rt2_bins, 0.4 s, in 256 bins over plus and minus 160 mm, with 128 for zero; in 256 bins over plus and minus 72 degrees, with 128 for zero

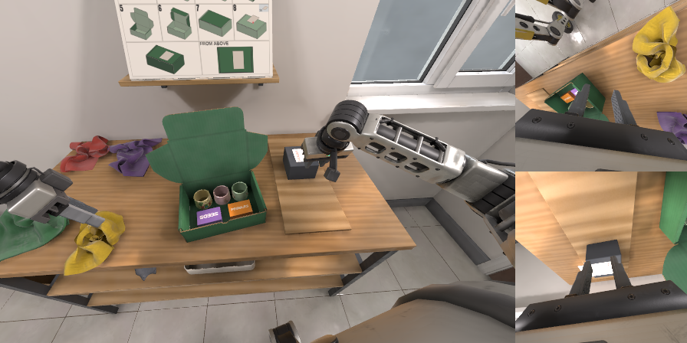R 451 -307 165, 40 -13 -91, 20 98 -5, 34. L 422 259 187, 2 -34 -94, 78 59 -19, 40. Base. Head -17 45. Camera 118 -24 532, 68 -21 -71, -29 -96 0

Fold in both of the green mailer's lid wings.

0 159 141 143 140 142 177 163 198 109 155 103 118 94 162 128 128 128 128 128
